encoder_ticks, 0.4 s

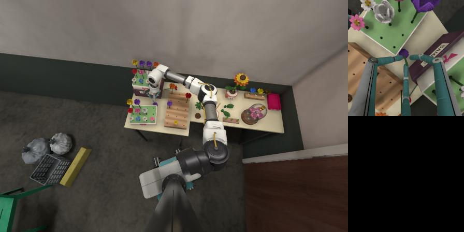R joints 70 27 -78 69 -102 78 -128, 618 -51 130, 4 16 -99, 98 -22 0, 22, tips 0 -17 199, 16 9 199, -15 9 199. Torso joints 477. Base. Camera 32 -26 1177, 34 -12 -93, -34 -94 0
2840,2360,1164,2835,884,2937,595,22,0,-17,199,16,9,199,-15,9,199,477,0,0,2048

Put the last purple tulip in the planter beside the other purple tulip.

2832,2356,1161,2826,879,2925,591,23,0,-17,200,15,9,200,-16,9,200,478,0,0,2048
